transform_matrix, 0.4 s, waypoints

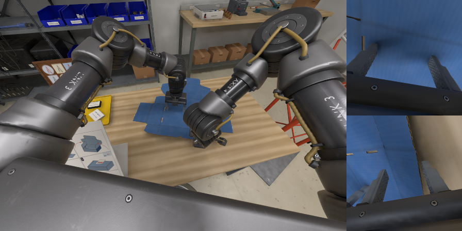R 403 -58 36, 43 1 -90, -90 -2 -43, 60. L 570 77 15, 1 0 -100, 3 -100 0, 90. Base. Head 10 54. Camera 118 12 559, 59 10 -80, 17 -98 0
right matrix: 0.024 -0.903 0.429 0.403 -1.000 -0.021 0.013 -0.058 -0.003 -0.429 -0.903 0.036; gripper: 0.060
left matrix: 1.000 0.029 0.006 0.570 0.029 -1.000 0.000 0.077 0.006 0.000 -1.000 0.015; gripper: 0.090
base: 0.000 0.000 0.000
head: 0.175 0.934

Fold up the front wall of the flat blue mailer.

right matrix: 0.022 -0.905 0.424 0.428 -1.000 -0.020 0.009 -0.058 0.000 -0.425 -0.905 0.062
left matrix: 1.000 0.028 -0.001 0.570 0.028 -1.000 0.001 0.077 -0.001 -0.001 -1.000 -0.004
